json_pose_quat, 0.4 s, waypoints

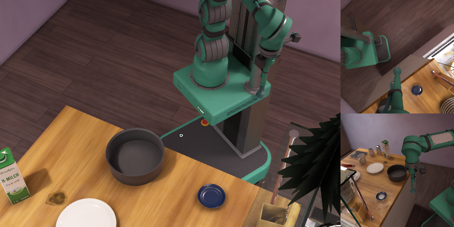R 164 408 1217, -1 -1 -100, 0 100 -1, 40. Camera 1019 1165 2477, -34 -53 -78, -83 55 -1
{"arm": {"position": [0.164, 0.408, 1.217], "rotation": [0.004, -0.001, -1.000, 0.003], "gripper": 0.040}}

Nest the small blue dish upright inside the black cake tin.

{"arm": {"position": [0.286, 0.460, 1.154], "rotation": [0.000, 0.000, -1.000, 0.000]}}
